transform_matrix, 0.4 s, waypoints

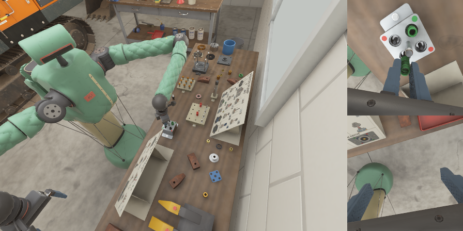R 507 -579 359, 0 0 -100, 0 -100 0, 110. L 631 36 126, 0 0 -100, 75 -67 0, 15. Base. Camera 968 -386 984, -30 48 -83, 90 42 -8
right matrix: 1.000 0.000 -0.004 0.507 0.000 -1.000 0.002 -0.579 -0.004 -0.002 -1.000 0.359; gripper: 0.110
left matrix: 0.665 0.747 -0.002 0.631 0.747 -0.665 0.000 0.036 -0.002 -0.001 -1.000 0.126; gripper: 0.015
base: 0.000 0.000 0.000

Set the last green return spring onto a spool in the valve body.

right matrix: 1.000 0.000 -0.002 0.506 0.000 -1.000 0.002 -0.580 -0.002 -0.002 -1.000 0.359
left matrix: 0.666 0.746 0.000 0.630 0.746 -0.666 0.001 0.035 0.000 -0.001 -1.000 0.120; gripper: 0.010
